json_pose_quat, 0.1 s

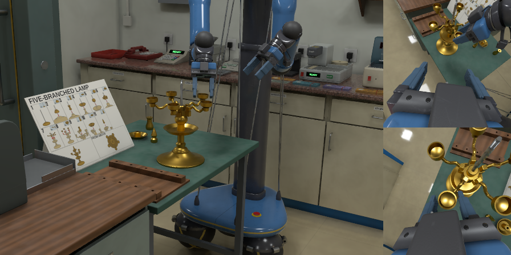R 565 107 244, 45 27 -85, 54 -84 3, 52. L 443 255 324, 56 -44 -71, -62 -78 -1, 94. Base. Camera 2198 1083 673, -81 -51 -28, -54 84 2
{"right": {"position": [0.565, 0.107, 0.244], "rotation": [0.066, -0.921, -0.277, -0.265], "gripper": 0.052}, "left": {"position": [0.443, 0.255, 0.324], "rotation": [0.124, 0.872, -0.304, 0.363], "gripper": 0.094}, "base": [0.000, 0.000, 0.000]}

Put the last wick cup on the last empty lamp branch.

{"right": {"gripper": 0.058}, "left": {"position": [0.442, 0.255, 0.324]}}
